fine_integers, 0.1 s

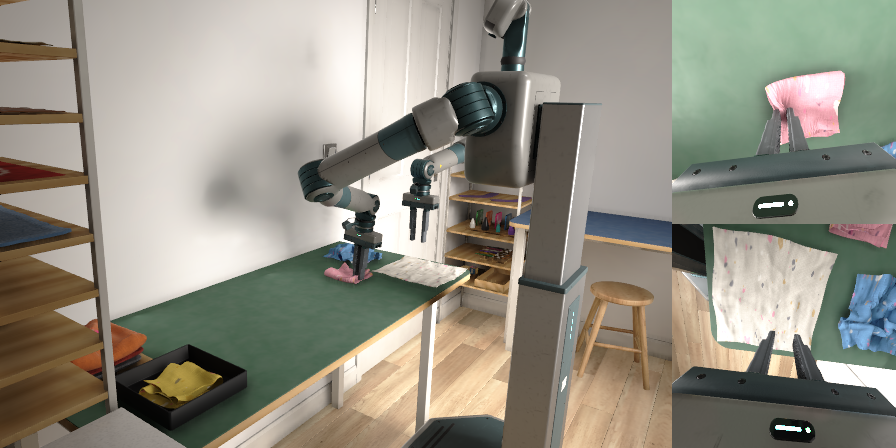R 426 -224 888, 0 1 -100, 100 2 0, 34. L 505 46 795, 9 0 -100, 99 -3 9, 12. Base. Camera -464 1469 1396, 58 -78 -24, -80 -61 2
42607,-22437,88779,-21960,-22336,-103,3380,50507,4583,79493,22075,21351,1000,1225,0,0,0

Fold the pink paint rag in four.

42639,-22434,88764,-21959,-22336,-94,3380,51142,4556,79303,21832,21298,1348,626,7,18,-1
